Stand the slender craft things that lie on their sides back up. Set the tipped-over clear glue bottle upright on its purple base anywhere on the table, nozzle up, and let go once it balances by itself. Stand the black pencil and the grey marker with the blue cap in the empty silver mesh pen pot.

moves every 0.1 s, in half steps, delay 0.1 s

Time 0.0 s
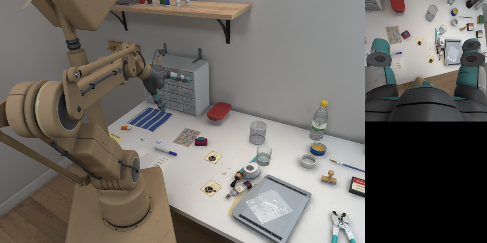C535 R479618475559573534541509409133t500420620i570540620m430540620e435560350

hold
R500504500
R500516500e500516500
R500532500e500534500
R500546500e500546500
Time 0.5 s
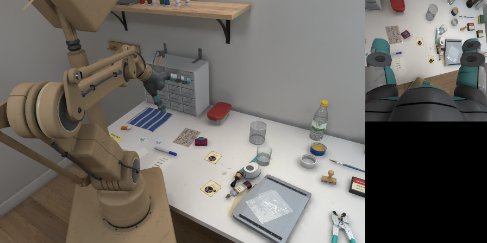C535 R479621475559573534541509409133t500420620i570540620m430540620e435561350

R500556500e501544502
R500552500e501544502
R500546500e500544500
R499542498e500544500
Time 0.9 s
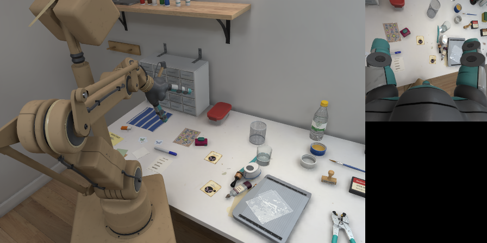C535 R479631475559573534541509409133t500420620i570540620m430540620e435570351

R500542500e500544500
R500542500e500544500
R500540500e500544500
R500532500e500546496
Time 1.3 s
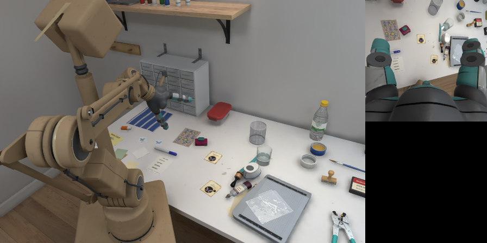C535 R479640475559573534541509409133t500420620i570540620m430540620e435579350

R500518500e500534496
hold
hold
hold
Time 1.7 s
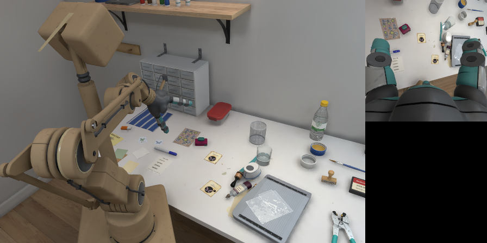C535 R479643475559573534541509409133t500420620i570540620m430540620e435586350

hold
R506504499496496500500t500501500
R514510502490492498500t500504500i496498500m504498500
R522518504483488497500t500507500i493496500m507496500
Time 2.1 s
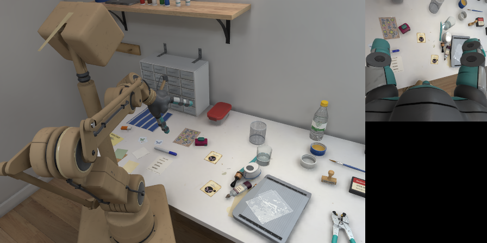C535 R480644475558574534543507410133t500420620i569540620m431540620e435585350

R530526505479484497500t500510500i491495500m509495500
R536530504474480497500t500511499i491495499m509495499
R540534504474478497500t500511499i491495499m509495499
R544536503472476498500t500511499i491495499m509495499
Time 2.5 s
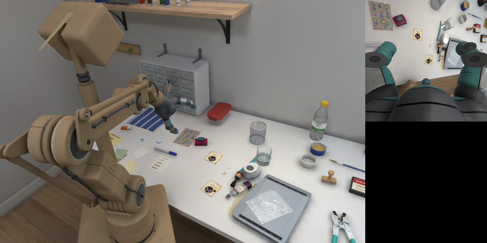C535 R486650476556578529554492416114t500433620i558534620m442534620e432582357

R547536501472474498500t500511500i491495500m509495500
R548536498473472500500t500511500i490494500m510494500
R547538496475472499500t500506500i495497500m505497500
R548538494475472499500t500505500i496498500m504498500
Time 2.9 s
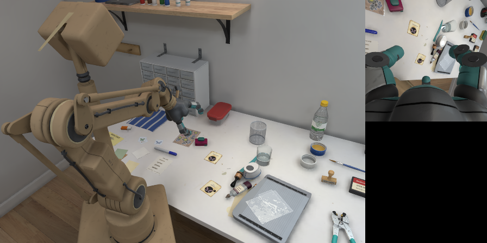C535 R496657476552582524568477430089t500445619i548528620m452528620e430579367

R550538493476472501500t500502500i497498500m503498500
R552538492476470501500t500508499i489494498m511494498
R553540489479470502500t500502500i498499500m502499500
R553540485480468501500t500505500i495497500m505497500
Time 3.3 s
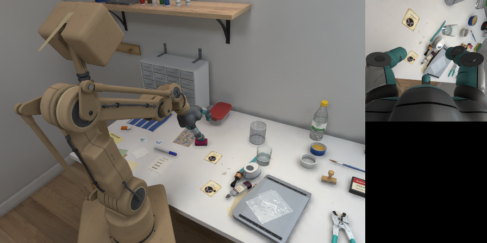C535 R506666474547586520581467451076t500451619i542524619m458524619e432576378

R552542483480468501500t500498501i502501501m498501501
R553542480482466500500
R555542479482466500500
R555540475484466499500
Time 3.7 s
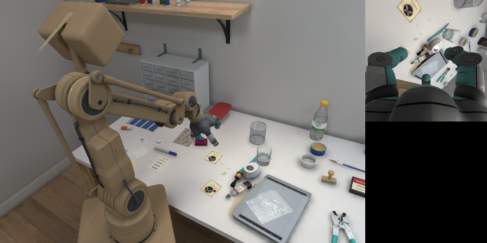C535 R517674471542589519590463475077t500450620i542524620m458524620e436575388

R553542471485466501500
R551542468487466500500
R553542467486464498500
R552542465487464497500
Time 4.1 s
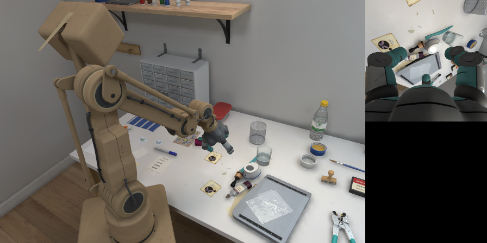C535 R528683465537591520592462502078t500450620i543525620m457525620e444575397

R550542461489464496500
R548542458489464496500
R546540454490464494500
R546540453490464494500
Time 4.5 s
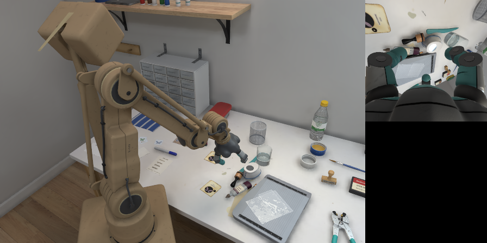C535 R538692457534591522587460528078t500450620i543525620m457525620e454576402

R543540452492464493500
R538536456492468493500
R529530461495474494500
R521522470496480496500
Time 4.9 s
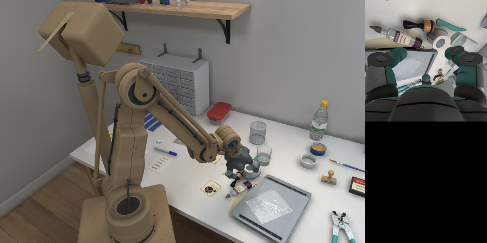C535 R547700447533591525576458550079t500450620i543525620m457525620e465579405

R514514479496486497500
R508508489
hold
hold
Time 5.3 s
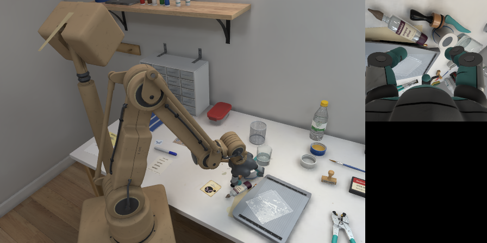C535 R549703444532591527571458557079t500450620i543525620m457525620e470580405

Rt500502500i499499500m501499500
Rt500503499i496498499m504498499
Rt500502500i499499500m501499500
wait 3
R505514497
R511530495
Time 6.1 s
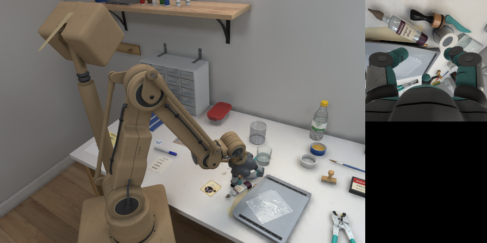C535 R549703444533591526571458557075t500452620i542524620m458524620e470580405

R514548493500498500500
R513556491
R511556495
R511546495
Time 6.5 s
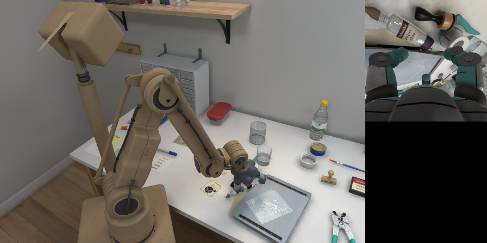C535 R552713442533591527570458557075t500452620i542524620m458524620e480585408

R516526492
R526508489
R533500486
R536500487t500499500
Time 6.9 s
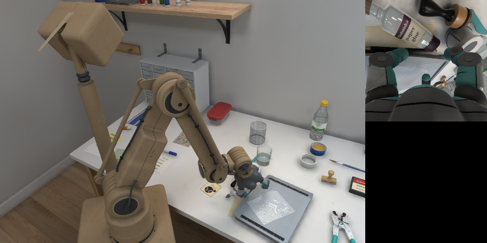C535 R556718441532591527570458557075t500452620i542524620m458524620e487589409

R532500488
R526500489
R516500492
hold
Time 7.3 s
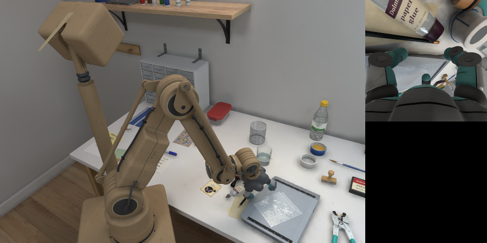C535 R562718438532591527571458557076t500451620i542524620m458524620e489590408

hold
Rt500501500
R498496501
R496484502
R492472502498500501500t500502500i498499500m502499500
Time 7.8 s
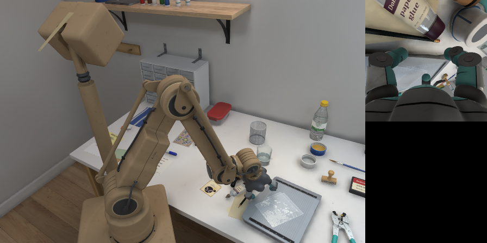C535 R562718438532591527570458557075t500452620i542524620m458524620e490591407

R476466501494498505500t500505500i495497500m505497500
R458470501488494513500t500508500i492496500m508496500
R444484499482492518500t500505500i495497500m505497500
R438500497478492522500t500506500i495497500m505497500
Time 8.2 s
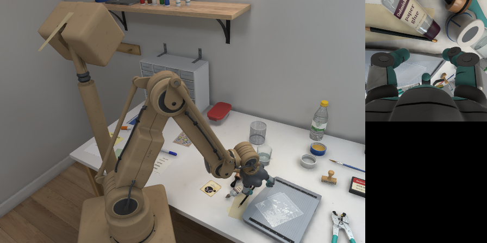C535 R558712438528593523571464560067t500456620i538522620m462522620e482586406

R435508499477492525500t500503499i497498499m503498499
R436508498479490524500t500509497i489494496m511494496
R443508497480492523500t500501500i499500500m501500500
R452506497483492520500t500505499i494497498m506497498
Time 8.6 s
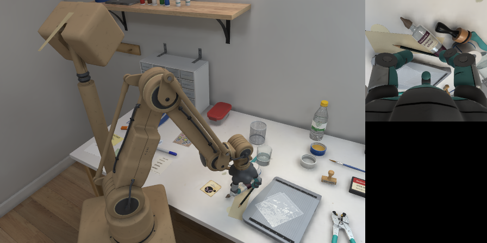C535 R545712438512599510571485569053t500462619i532518619m468518619e478584408

R463506498487494515500t500498501i503502501m497502501
R475504499491496509500m498501501
R488502499
Ri502501501m498501501
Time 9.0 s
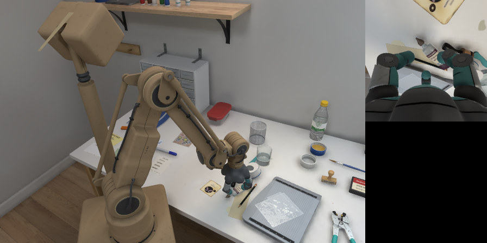C535 R537714437501600501569499572051t500464619i531518619m469518619e478585410

hold
hold
hold
R498514501
R497530499
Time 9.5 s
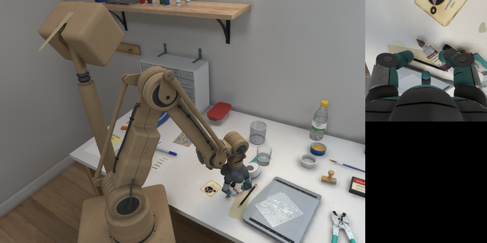C535 R536714437501600500569500573054t500463619i533519619m468519619e478585411

R499544498
R499546498
R500540500
R500530500
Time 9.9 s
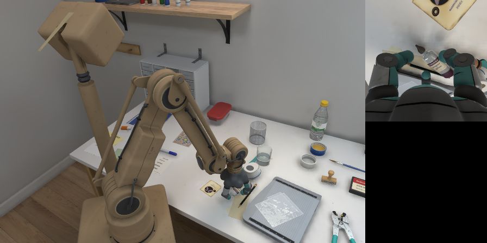C535 R536722437501600500569499573054t500463619i533519619m468519619e485589414

R500516500
hold
hold
Rt500501500i499499500m501499500
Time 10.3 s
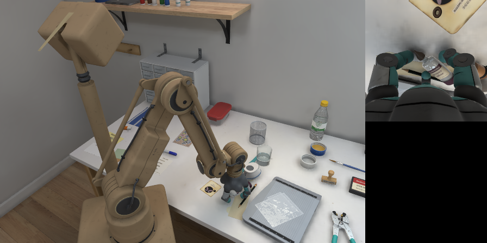C535 R536726437501600500569500573054t500463619i533519619m468519619e488592415

Rt500504500i496498500m504498500
Rt500508500i493496500m507496500
Rt500510500i491495500m509495500
Rt500502499i496498498m504498498
Rt500510495i485492492m515492492
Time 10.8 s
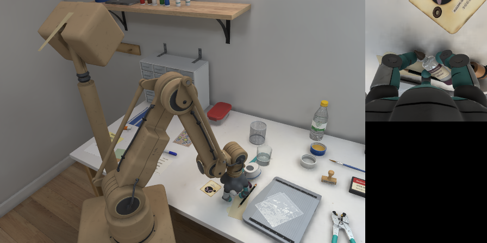C535 R536726437501600500569500573039t500470619i526515620m474515620e488592415

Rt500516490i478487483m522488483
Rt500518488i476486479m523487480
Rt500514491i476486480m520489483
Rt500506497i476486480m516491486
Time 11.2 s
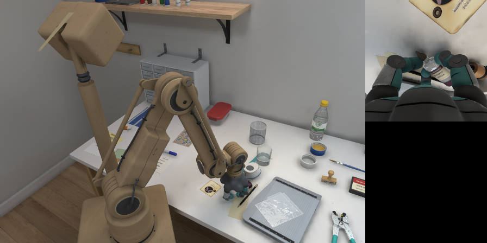C535 R536726437501600500569500573022t500484611i525514618m482510614e488592415

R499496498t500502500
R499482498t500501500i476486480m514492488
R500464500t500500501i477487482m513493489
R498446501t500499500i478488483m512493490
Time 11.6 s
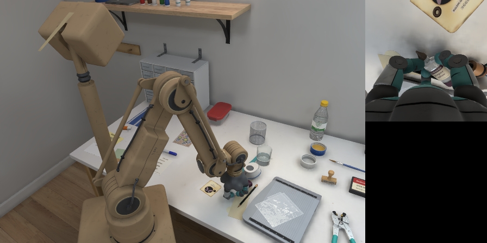C535 R536723437500600500569500573022t500485611i525515619m483510614e487591415

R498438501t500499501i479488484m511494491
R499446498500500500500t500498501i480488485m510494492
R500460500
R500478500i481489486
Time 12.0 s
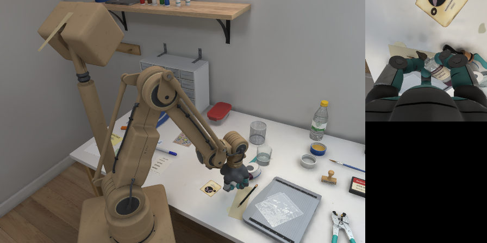C535 R536712437500600500569500573021t500485611i525515619m483510614e478584410

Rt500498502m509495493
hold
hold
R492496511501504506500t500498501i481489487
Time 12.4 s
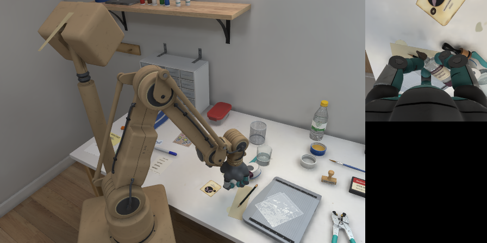C535 R536711437500600500569500573022t500485612i525515619m483510614e475583409

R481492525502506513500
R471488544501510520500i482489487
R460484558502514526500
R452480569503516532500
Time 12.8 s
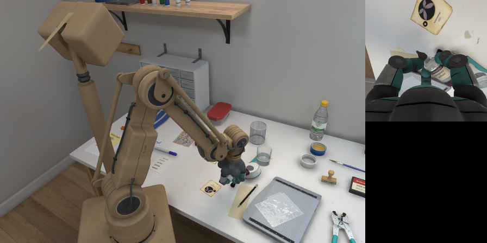C535 R531709443490600501572507569022t500484612i525515619m483510615e475583411

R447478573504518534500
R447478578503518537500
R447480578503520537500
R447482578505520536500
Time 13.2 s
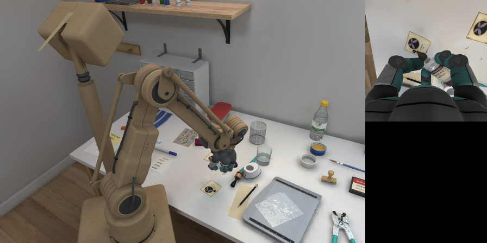C535 R521705459467594505577523560022t500484612i525515619m483510615e476585415

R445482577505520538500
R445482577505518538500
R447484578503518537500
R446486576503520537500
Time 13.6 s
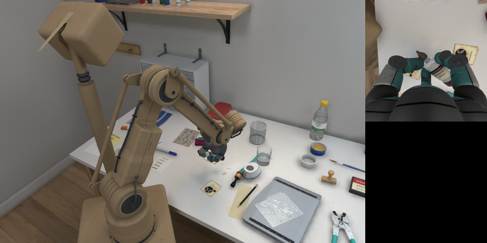C535 R510701474446583513576541550022t500484612i525515619m483510615e478588421

R445488577504520538500
R445490577505520538500
R446492579505520536500
R445494577505520536500
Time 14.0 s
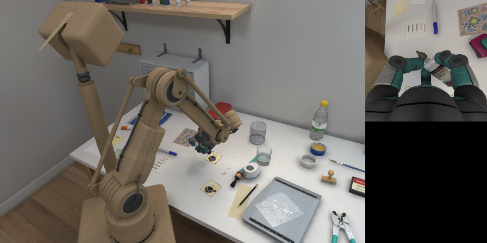C535 R499699490429567523569559541022t500484612i525515619m483510615e482593429

R445494577505520538500
R446496576505520538500
R446496576503520537500
R445498577503520537500
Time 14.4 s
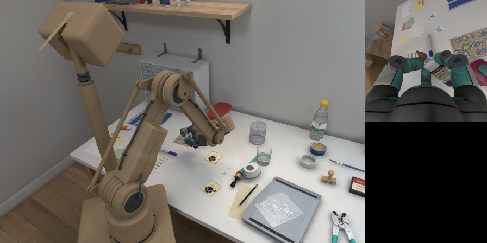C535 R488698506419547534558574534022t500484612i525515619m483510615e484599437

R445500577505520536500
R445502577505520538500
R445504577504520538500
R445506577503520537500i481489486
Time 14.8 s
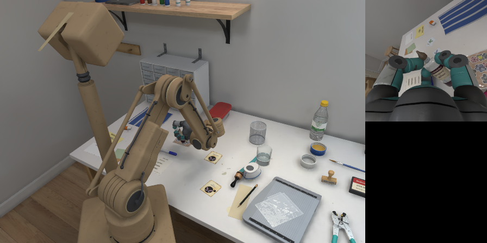C535 R476698522415525546541586529022t500484612i525515619m483510615e484607447

R445506577505520536500
R446504576505520536500
R450508570504520534500
R461522555502516526500
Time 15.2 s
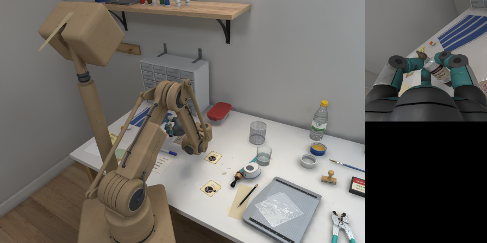C535 R465699537418503557522594527022t500484612i525515619m483510615e482617458

R471534537502510517500
R487536518501506511500
R495530507
R500518500
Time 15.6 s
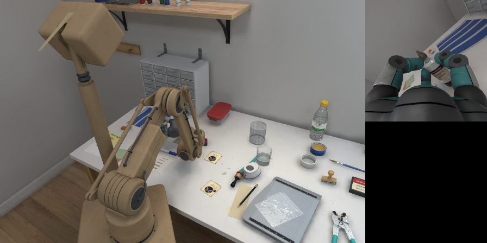C535 R461705544422493562513596526022t500484612i525515619m483510615e479627466

hold
hold
hold
Rt500497501i483490488m507496494
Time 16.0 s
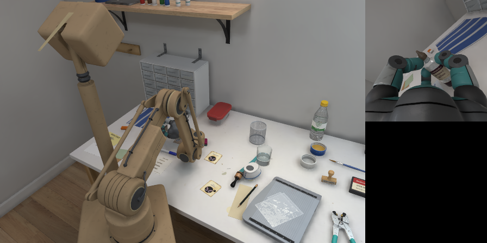C535 R460706544422493562513596527023t500484612i525515619m483510614e480630467

Rt500489505i493496495m497502500
Rt500479507i506503499m486508504
Rt500478507i510506501m482510505
Rt500482504i512507501m482511504
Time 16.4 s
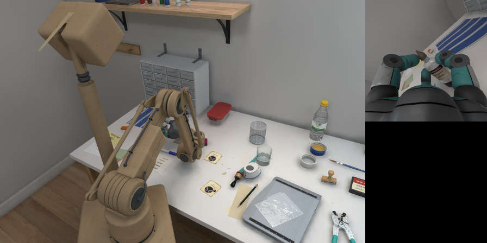C535 R461706544422493562513596527038t500470617i527516618m477514616e480630467

Rt500491501i508505501m489506502
Rt500497500i504502500m495503501
Rm499501500
R506498495
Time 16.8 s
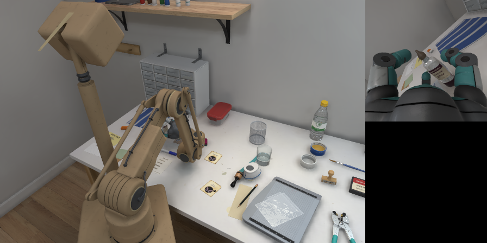C535 R461707544422493562513596526063t500458620i536521619m464521620e480630467

R517496485
R532490475
R543478465
R542460468
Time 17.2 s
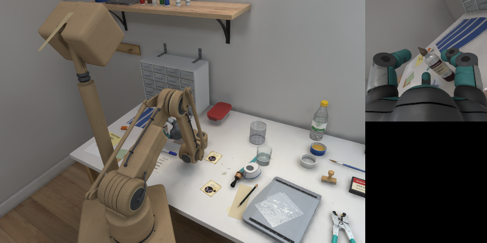C535 R465705541422493562513596526063t500458620i536521619m464521619e482629465

R527442478
R511438490
R504450496
R504470498
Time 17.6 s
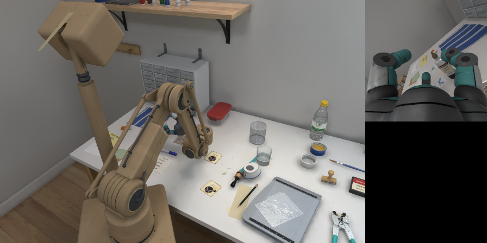C535 R470694537422494562513596526063t500458620i536521619m464521619e483620459

hold
hold
hold
Rt500499501i501501501m499501501
Rt500489504i509505504m491505504
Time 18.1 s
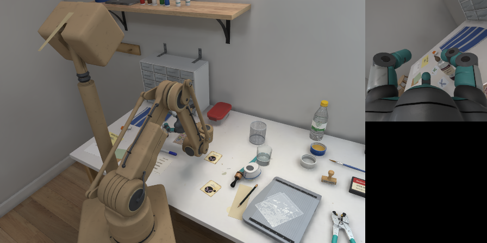C535 R470692536422493562513596526063t500458620i536521619m464521619e483617457

Rt500475504i521512504m479512504
Rt500469500i529517500m471517500
Rt500474497
Rt500483496i516509496m484509496
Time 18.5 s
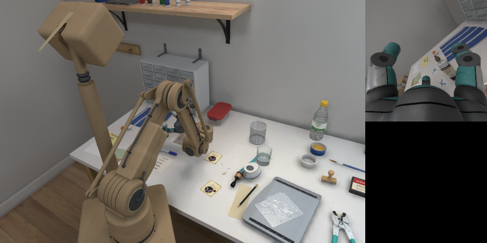C535 R470692536422493562513596526115t500432623i559534624m441534624e483617457

hold
hold
hold
R510496488496500496500t500503500i497499500m503498500
R523494475491502491500t500507500i495497500m506497500
